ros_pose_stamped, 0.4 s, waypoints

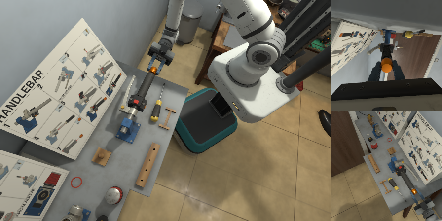R 420 -197 96, 78 62 1, -60 77 -21, 30. Camera 685 174 745, -30 -26 -92, -85 52 13
pose: {position: {x: 0.4200, y: -0.1969, z: 0.0956}, orientation: {x: -0.301, y: 0.636, z: 0.160, w: 0.692}}
gripper: {position: 0.0298}

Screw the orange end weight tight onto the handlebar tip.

pose: {position: {x: 0.4194, y: -0.1948, z: 0.0944}, orientation: {x: -0.300, y: 0.638, z: 0.161, w: 0.691}}
gripper: {position: 0.0448}
